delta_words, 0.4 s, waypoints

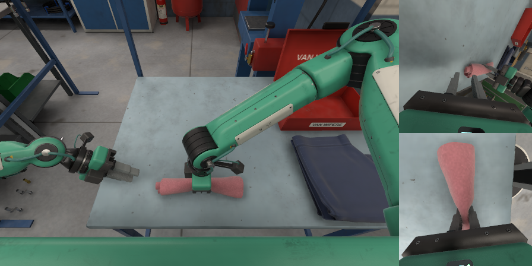R 6 550 225, 0 100 0, 0 0 -100, 15. L -200 507 236, 75 67 2, 66 -74 13, 30. Base. Head 0 52. Camera 570, 0 79 61, 100 0 0

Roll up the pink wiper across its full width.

R right 2 up 38 away 3 ccw 1 close 1 L right 0 B500500500 E501497
